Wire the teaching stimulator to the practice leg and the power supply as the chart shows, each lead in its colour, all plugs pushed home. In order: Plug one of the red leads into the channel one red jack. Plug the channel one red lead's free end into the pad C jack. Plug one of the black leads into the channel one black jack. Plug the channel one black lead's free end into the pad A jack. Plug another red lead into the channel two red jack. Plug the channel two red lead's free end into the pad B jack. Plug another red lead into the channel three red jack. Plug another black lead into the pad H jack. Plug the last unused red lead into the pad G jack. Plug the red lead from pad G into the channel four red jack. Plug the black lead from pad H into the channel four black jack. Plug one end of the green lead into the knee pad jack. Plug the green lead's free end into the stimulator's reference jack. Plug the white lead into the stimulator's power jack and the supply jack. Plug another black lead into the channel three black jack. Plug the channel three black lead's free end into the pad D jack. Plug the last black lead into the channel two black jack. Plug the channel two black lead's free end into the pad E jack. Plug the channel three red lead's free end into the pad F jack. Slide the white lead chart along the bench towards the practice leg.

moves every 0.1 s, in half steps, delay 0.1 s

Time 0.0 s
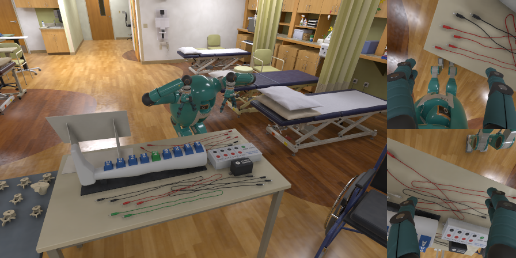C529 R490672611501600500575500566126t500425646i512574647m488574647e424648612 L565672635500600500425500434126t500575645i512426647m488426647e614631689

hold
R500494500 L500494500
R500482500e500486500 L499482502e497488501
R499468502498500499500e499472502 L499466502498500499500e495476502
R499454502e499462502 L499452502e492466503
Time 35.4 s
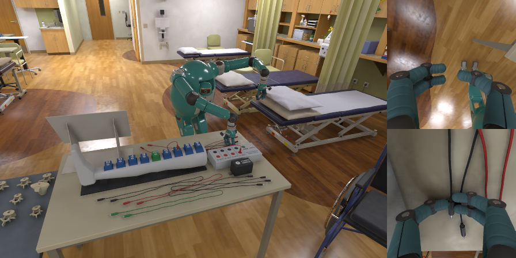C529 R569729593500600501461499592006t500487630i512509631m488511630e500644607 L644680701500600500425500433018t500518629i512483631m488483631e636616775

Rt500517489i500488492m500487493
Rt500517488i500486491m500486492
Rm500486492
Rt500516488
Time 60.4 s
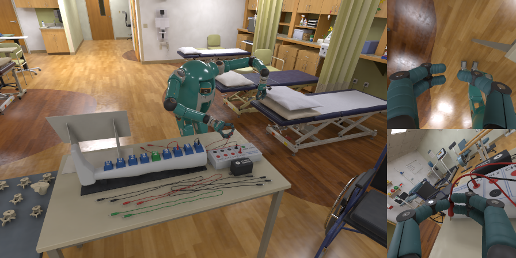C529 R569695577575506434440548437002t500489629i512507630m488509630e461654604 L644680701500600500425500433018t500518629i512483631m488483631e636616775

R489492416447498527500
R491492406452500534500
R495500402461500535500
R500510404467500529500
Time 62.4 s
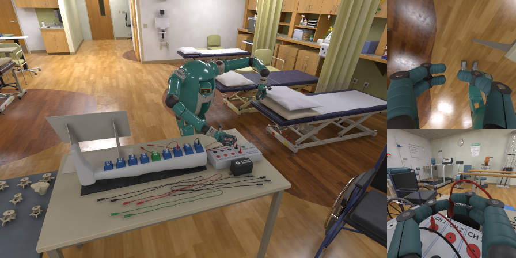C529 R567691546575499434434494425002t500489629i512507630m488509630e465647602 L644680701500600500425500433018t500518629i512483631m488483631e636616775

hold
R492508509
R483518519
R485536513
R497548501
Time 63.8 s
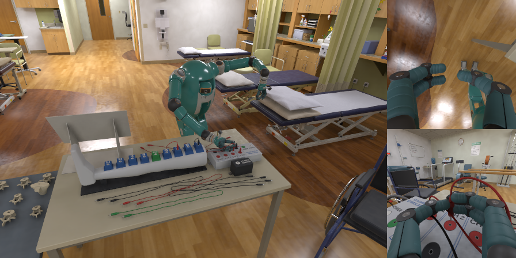C529 R568701546575499434434494425002t500489629i512507630m488509630e469654604 L644680701500600500425500433018t500518629i512483631m488483631e636616775

R502514501502500501500
R502512501
R503508499
R502508496
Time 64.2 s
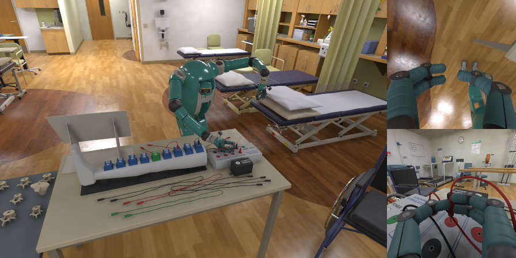C529 R568704546575500434434495425002t500489629i512507630m488509630e470656604 L644680701500600500425500433018t500518629i512483631m488483631e636616775

R502508496
R503508499
R500510500
R500510500
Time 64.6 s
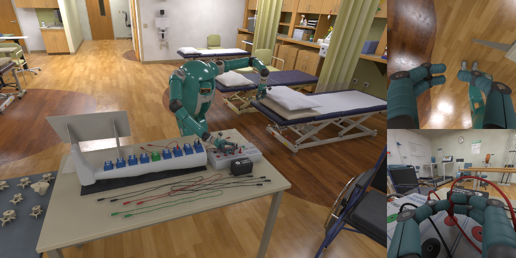C529 R569705546575500434434495425002t500489629i512507630m488509630e471657605 L644680701500600500425500433018t500518629i512483631m488483631e636616775

R500510500
hold
hold
hold
R499514502
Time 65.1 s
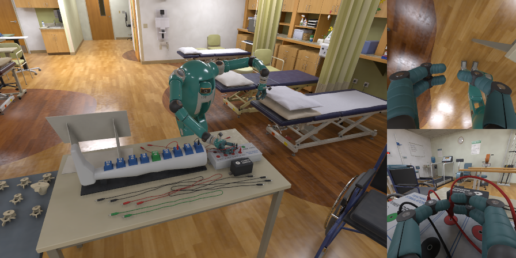C529 R569706546575500434434495425002t500489629i512507630m488509630e471658605 L644681701500600500425500433018t500518629i512483631m488483631e636616775

R499522502
R497526501
R498530499
R498534499
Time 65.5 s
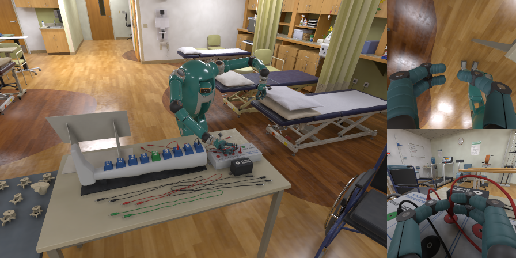C529 R569707546575498434434495425002t500489628i512507630m488509630e472659606 L644680701500600500425500433018t500518629i512483631m488483631e636616775

R497536501
R497538501
hold
hold
R496538505
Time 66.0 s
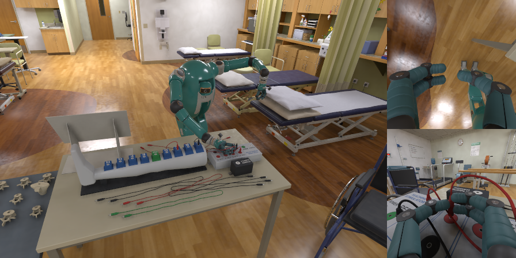C529 R569707546575498434434495425002t500489628i512507630m488509630e473660606 L644681701500600500425500433018t500518629i512483631m488483631e636616775

R492538509
R490540513
R492532509
R491534511502498501500
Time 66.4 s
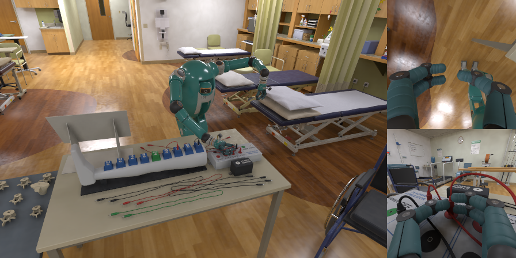C529 R568708546575500434434495425002t500489629i512507630m488509630e472659605 L644681701500600500425500433018t500518629i512483631m488483631e636616775

R491536511501498503500
R492538509t500517487m500484490
hold
R492538509
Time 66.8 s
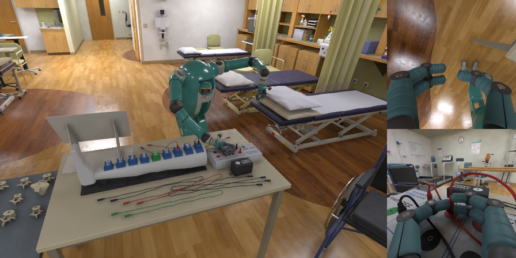C529 R568708547575500434434494425002t500489629i512507630m488509630e472659605 L644681701500600500425500433018t500518629i512483631m488483631e636616775

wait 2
R497516503502500501500t500516489i500487492m500486491
R492526508t500507495i500496497m500495496
R492524509500498500500t500497499i500506500m500505499
R490520513t500493501i500510501m500508500
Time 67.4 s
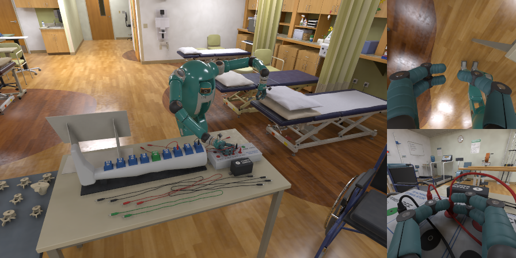C529 R568709547575501434434495425003t500489629i512508630m488510631e471659605 L644680701500600500425500433018t500518629i512483631m488483631e636616775

R477510523t500492501i500510501m500508501
R460500537501500498500t500493502i500506501m500507501
R446488553514502497500t500495500i500502500m500505500
R442480562530502496500t500497500
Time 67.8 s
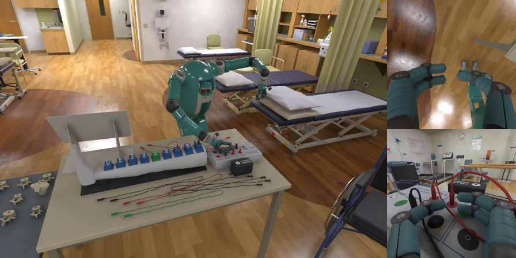C529 R560708554575506434434499425021t500480630i512518631m488519631e461655604 L644680701500600500425500433018t500518629i512483631m488483631e636616775

R450478565545504496500t500501500m500499500
R460486567555508498500e447436496
R472488569557510499500e467440496
R483492569559512500500t500501500
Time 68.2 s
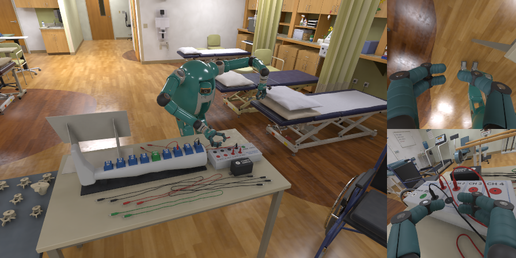C529 R551705567572526436431524432020t500480630i512517631m488518631e451645603 L644680701500600500425500433018t500518629i512483631m488483631e636616776

R495498567559516500500t500501500m500499500
R504498565558520501500
R510502561557524503500
R516502557557526505500
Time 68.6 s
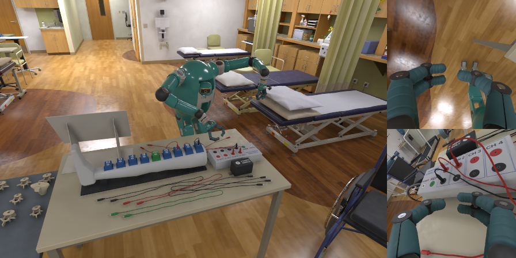C529 R550704581564553444423548458019t500481630i512517631m488517631e449635602 L644680701500600500425500433018t500518629i512483631m488483631e636616776

R522504555554530506500
R524504554551532507500
R526508555551534509500
R530508552550536511500
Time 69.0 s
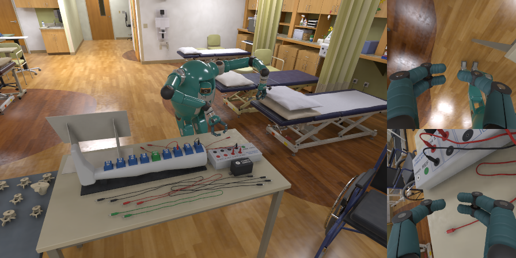C529 R555705594549575457416554498019t500482630i512517631m488517631e458631600 L644680701500600500425500433018t500518629i512483631m488483631e636616775

R531508553546538514500
R534508552546542516500
R536510553543542517500
R538514554538542519500
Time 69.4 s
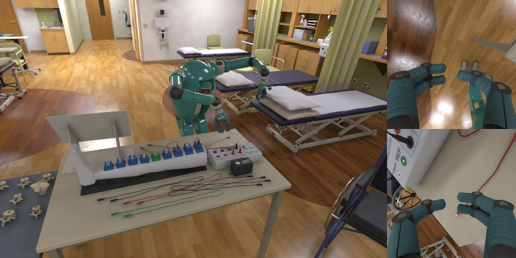C529 R561706605530592474417539541019t500482630i512517631m488517631e473631600 L644680701500600500425500433018t500518629i512483631m488483631e636616775

R541518557536544522500
R542522558533544523500
R541532557528542521500
R533546549522536520500
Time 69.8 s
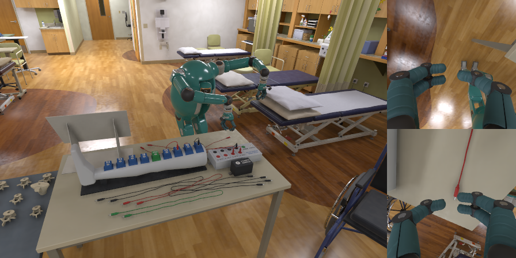C529 R570711618509599492433512573019t500482630i512517631m488517631e492635603 L644680701500600500425500433018t500518629i512483631m488483631e636616775

R518554530515522515500e547532523
R503550508508512508500e520524513
R496532498
hold
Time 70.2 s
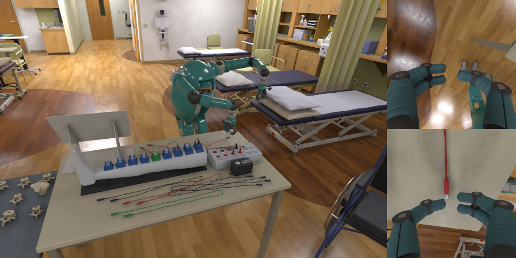C529 R573721624499600501445498583019t500482630i512517631m488517631e503642608 L644680701500600500425500433018t500518629i512483631m488483631e636616775

hold
hold
R493518490500502500500
R485532480498506499500
R480534476499506497500
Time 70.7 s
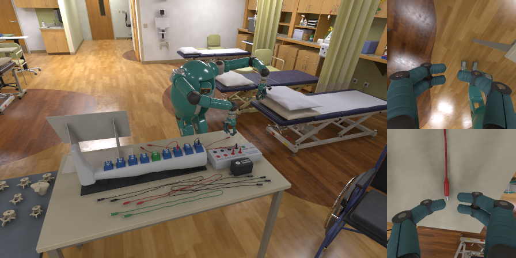C529 R572723623499600501445499583019t500482630i512517631m488517631e502643608 L644680701500600500425500433018t500518629i512483631m488483631e636616775

R483528479499506497500
R490522489
R498514495
R498508499
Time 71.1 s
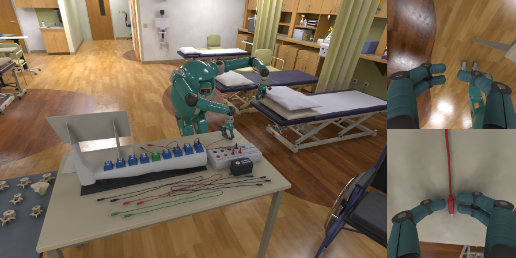C529 R569729619500600500448500586019t500482630i512517631m488517631e499646607 L644680701500600500425500433018t500518629i512483631m488483631e636616775

hold
hold
Rt500504500i500495500m500495500
R498504499
Rm500495500
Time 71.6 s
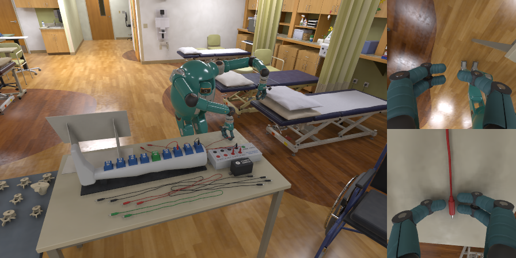C529 R569729618501600500448500586014t500484629i512515630m488515630e498647607 L644680701500600500425500433018t500518629i512483631m488483631e636616775

R500502500t500503501i500496501m500495501
Rt500503501i500496501
Rt500500501i500495500m500500501
Rt500498500i500495500m500501500
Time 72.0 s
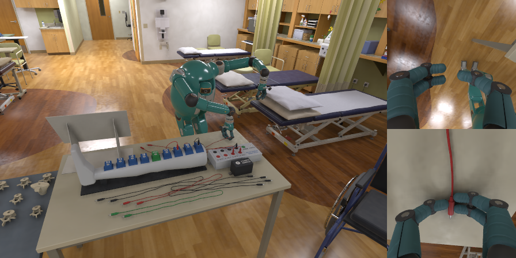C529 R569729618500600500448500586007t500487630i512510631m488510631e498647607 L644680701500600500425500433018t500518629i512483631m488483631e636616775

R499502502t500506496i500496497m500494497
Rt500513492i500491494m500488494
Rt500519488i500487491m500484491
Rm500485491
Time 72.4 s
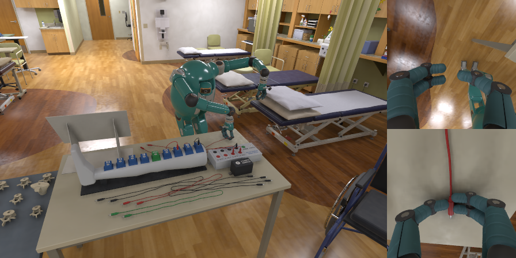C529 R569729619500600500448500586004t500488628i512508630m488509630e498647607 L644680701500600500425500433018t500518629i512483631m488483631e636616775

Ri500487492
Rm500485491
R500502500i500486492
Rt500517488
R497488497
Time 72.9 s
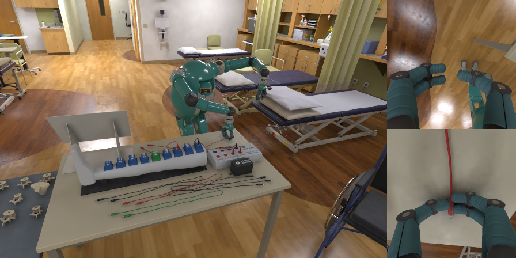C529 R569729618500600500448500586002t500489629i512508629m488509630e498647607 L644680701500600500425500433018t500518629i512483631m488483631e636616775

R494464493
R485440480495494498500
R468426462485486495500
R454424445476478494500
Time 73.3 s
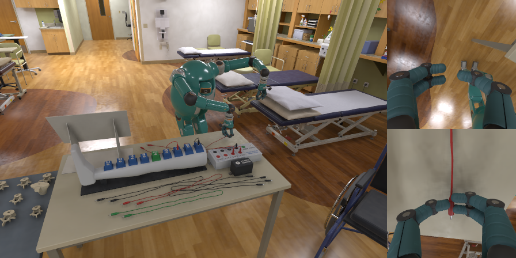C529 R567722616501600498447502585002t500489629i512508630m488509630e495642605 L644680701500600500425500433018t500518629i512483631m488483631e636616775

R444428434469472495500
R438436432465470496500
R441442431460468496500
R441448431457468499500e428452495
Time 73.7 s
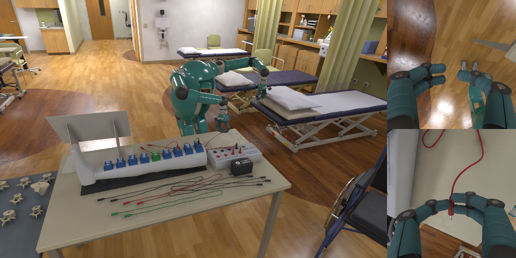C529 R556706602508597477432522570002t500489629i512508630m488509630e480630600 L644680701500600500425500433018t500518629i512483631m488483631e636616775

R442452433455468502500e430456500
R442456433455468504500
R444456434454468506500
R443460436452470510500
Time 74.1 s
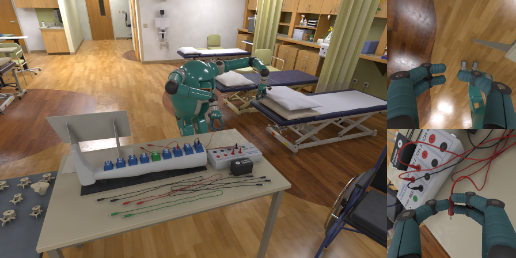C529 R543695586517585449418541540002t500489629i512508630m488509630e464621600 L644680701500600500425500433018t500518629i512483631m488483631e636616775

R445460437451472511500
R446462435451474513500
R445464432450478515500
R443464431447480516500
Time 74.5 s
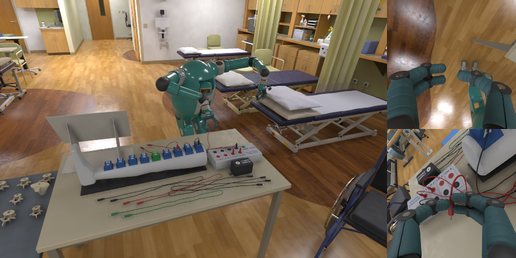C529 R531685572525563427409542505002t500489629i512508630m488509630e449617603 L644680701500600500425500433018t500518629i512483631m488483631e636616775

R441464431449482517500
R440464428451486518500
R438464423448488519500
R437468420450490520500
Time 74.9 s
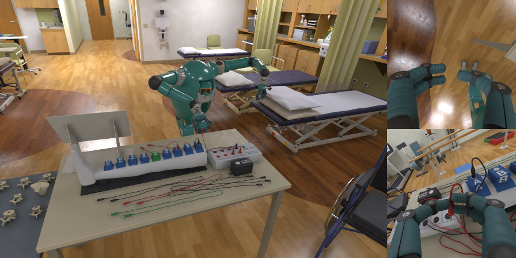C529 R517676554530532410406524477002t500489629i512508630m488509630e435617608 L644680701500600500425500433018t500518629i512483631m488483631e636616775

R432470416453494519500
R432476416458496517500e483504508
R431488418463498514500e495508502
R443506431473500512500
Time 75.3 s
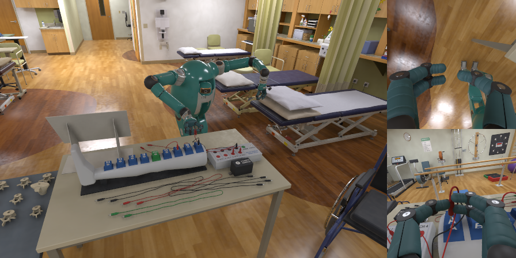C529 R504670537532507405405503469002t500489629i512508630m488509630e431617610 L644680701500600500425500433018t500518629i512483631m488483631e636616775

R462526453484500506500
R482536477
R493514490
hold
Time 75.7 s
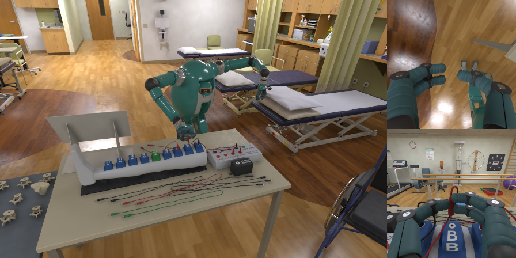C529 R495674526532496405405494468002t500489629i512508630m488509630e432622609 L644681701500600500425500433018t500518629i512483631m488483631e636616775

hold
hold
hold
R500494500497500512500
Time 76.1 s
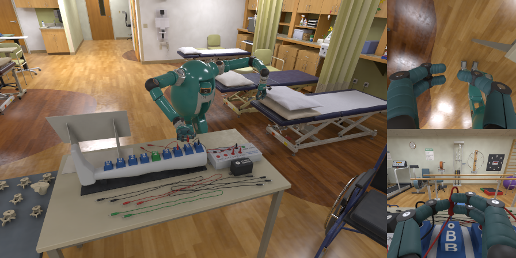C529 R495674526532496405405494468002t500489629i512508630m488509630e432622609 L644680701500600500425500433018t500518629i512483631m488483631e636616775

R497488501491502526500
R494484499487502540500
R491484500485502548500
R488486501483502554500
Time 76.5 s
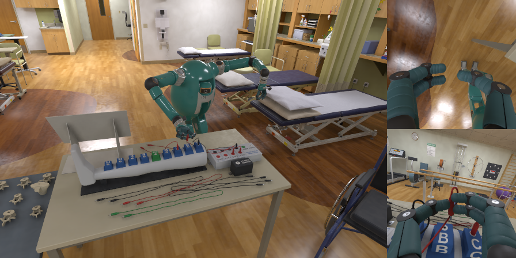C529 R494671526532496405409470471002t500489629i512508630m488509630e431620610 L644680701500600500425500433018t500518629i512483631m488483631e636616775

R488488503483502554500
R488490503486502542500
R488492501489500530500
R493496501495500517500
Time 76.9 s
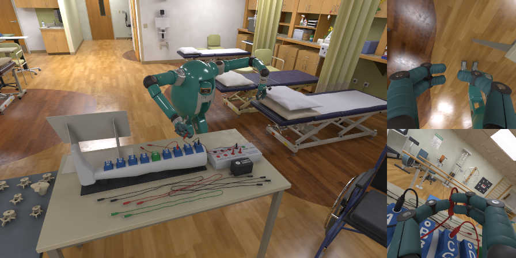C529 R491669527532496405425438478002t500489629i512508630m488509630e429618611 L644680701500600500425500433018t500518629i512483631m488483631e636616775

hold
R500500500
hold
R500500500501500498500
R500500509508500492500
R502500520516500483500
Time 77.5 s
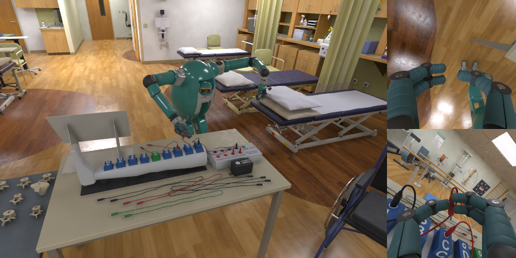C529 R491668527532496405428434478002t500489629i512508630m488509630e428617612 L644680701500600500425500433018t500518629i512483631m488483631e636616775

R502498529526502474500
R503498532534504467500
R503498532539506460500
R503500532542508459500
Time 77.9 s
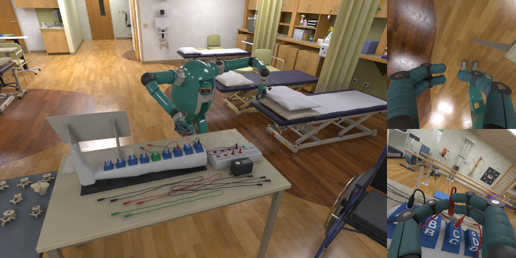C529 R491668532531508405417453469002t500489629i512508630m488509630e424614615 L644680701500600500425500433018t500518629i512483631m488483631e636616775

R504498530542512459500
R502500529542514459500
R503502528542518459500
R502502529541520461500
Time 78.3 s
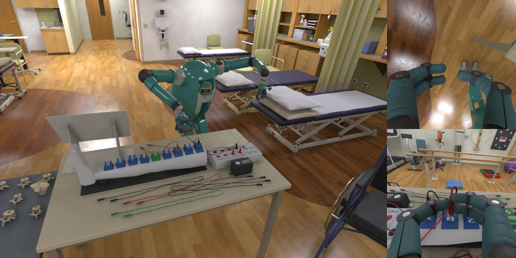C529 R491669539529529409406492468002t500489629i512508630m488509630e419609620 L644680701500600500425500433018t500518629i512483631m488483631e636616775

R504502530538522464500
R504504530536522468500
R504508526528518475500
R503508519521512483500
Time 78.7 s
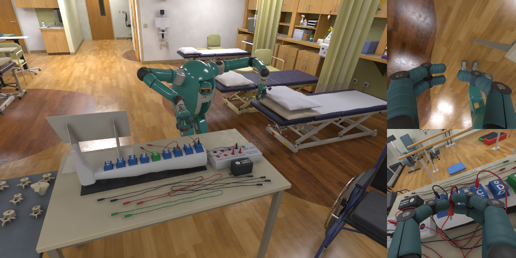C529 R492670546525548416404526486002t500489629i512508630m488509630e417607622 L644680701500600500425500433018t500518629i512483631m488483631e636616775

R500508511510508491500
hold
hold
hold
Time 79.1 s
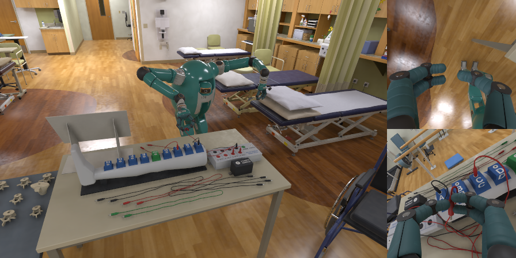C529 R492671549523553419406534495002t500489629i512508630m488509630e417607623 L644680701500600500425500433018t500518629i512483631m488483631e636616775

R506498501495510498500
R514496502487520494500
R525496502482530492500e554514456
R531494498474540489500
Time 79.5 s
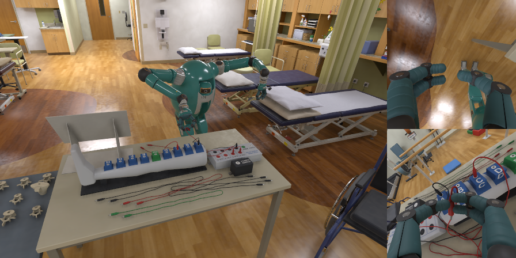C529 R494671549516548414407537503002t500489629i512508630m488509630e420608620 L644680701500600500425500433018t500518629i512483631m488483631e636616775

R536488492466544487500
R533490479463542490500
R526490455456530496500
R515494430454512506500
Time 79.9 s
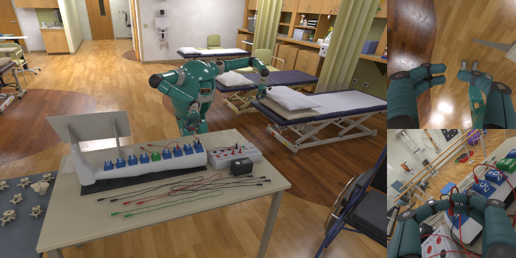C529 R501668545492524403414547519002t500489629i512508630m488509630e439614607 L644680701500600500425500433018t500518629i512483631m488483631e636616775

R498500425461492520500
R486504433470476535500
R478508451483466545500e472494510
R474512469492464549500
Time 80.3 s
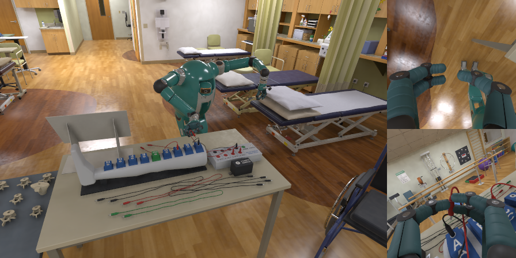C529 R501668530499496400406534499002t500489629i512508630m488509630e447621603 L644680701500600500425500433018t500518629i512483631m488483631e636616775

R474516480495466546500
R476522485495468541500
R479522489496474533500
R483520495497480523500
